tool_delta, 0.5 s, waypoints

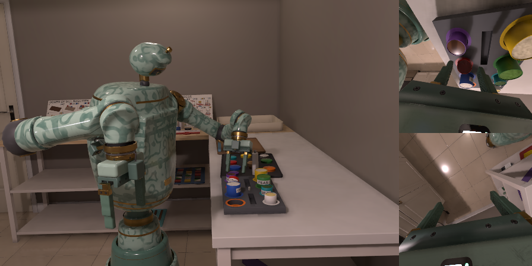R -172 297 689, 1 100 -1, 35 0 93, 110. L 131 407 1311, -16 91 -38, 92 0 -38, 56. Base. Camera 490, -1 19 98, 100 4 0

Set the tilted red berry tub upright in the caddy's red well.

R500500500500500500500 L499501512500459500500
